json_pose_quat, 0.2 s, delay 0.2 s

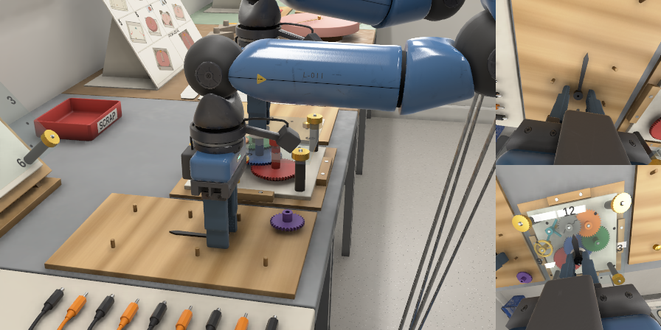R 407 -2 94, 0 0 -100, 0 -100 0, 17. L 408 234 21, 0 0 -100, 0 -100 0, 34. Base. Camera 205 939 440, 21 -89 -40, -97 -22 -1
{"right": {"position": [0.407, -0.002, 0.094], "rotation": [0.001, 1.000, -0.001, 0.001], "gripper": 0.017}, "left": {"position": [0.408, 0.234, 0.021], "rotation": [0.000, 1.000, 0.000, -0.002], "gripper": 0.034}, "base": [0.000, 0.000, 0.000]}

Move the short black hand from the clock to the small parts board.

{"right": {"position": [0.406, -0.002, 0.117], "gripper": 0.000}}
